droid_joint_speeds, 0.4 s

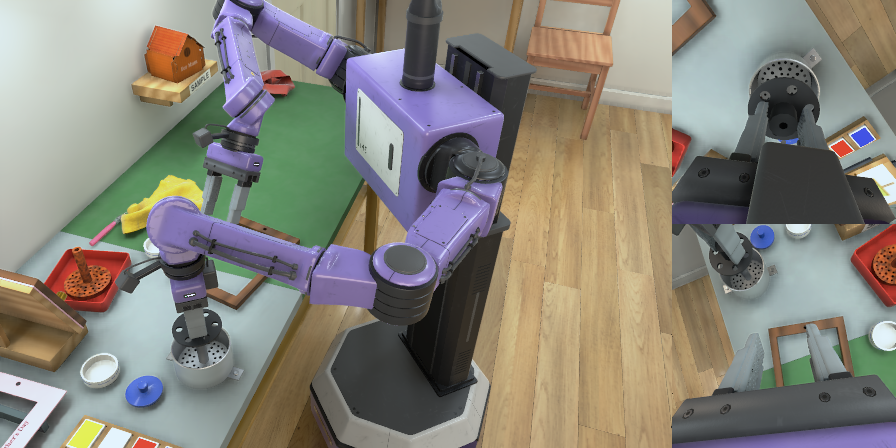R joints 123 29 73 117 71 65 38, 466 28 193, 44 34 -84, 61 -80 -1, 50. L joints 93 42 92 86 54 116 1, 564 204 120, 0 0 -100, 9 100 0, 37. Torso joints 672. Base. Camera 621 914 877, -31 -71 -63, -92 40 1

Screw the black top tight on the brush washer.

[0.00, 0.00, 0.00, 0.00, 0.00, 0.00, 0.00, 0.47, -0.16, 0.00, 0.22, 0.01, -0.21, 0.15, 1.91, 0.61, 0.000, 0.000, 0.000, 0.000]
